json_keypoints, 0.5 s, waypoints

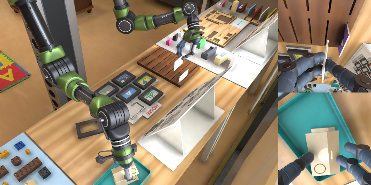R 670 -342 73, 0 0 -100, -89 46 0, 41, tips 0 -26 145, 12 39 146, -12 26 149. L 521 307 123, -3 -57 -82, 100 -5 0, 0, tips 0 6 144, 12 -6 146, -12 -7 146. Base. Camera 924 -625 839, -41 57 -71, 79 61 4
{"right": {"points": [670.1, -342.6, 192.6, 697.6, -356.3, 72.6, 643.1, -327.8, 72.6], "thumb": [0.0, -25.8, 145.1], "index": [11.5, 39.4, 146.5], "middle": [-11.5, 26.1, 148.6]}, "left": {"points": [525.0, 374.9, 221.8, 531.3, 306.4, 123.0, 511.3, 307.4, 123.1], "thumb": [0.0, 6.3, 144.2], "index": [11.5, -6.4, 145.7], "middle": [-11.5, -6.9, 145.8]}, "base": [0.0, 0.0, 0.000]}

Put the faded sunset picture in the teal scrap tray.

{"right": {"points": [675.4, -344.1, 175.5, 692.1, -353.0, 54.7, 651.2, -331.2, 56.4], "thumb": [0.0, -10.7, 140.1], "index": [11.5, 39.8, 146.4], "middle": [-11.5, 0.0, 139.5]}, "left": {"points": [525.2, 375.2, 221.8, 531.4, 306.7, 122.9, 511.5, 307.6, 123.0], "thumb": [0.0, -23.9, 124.2], "index": [11.5, 23.3, 125.8], "middle": [-11.5, 24.9, 124.8]}}
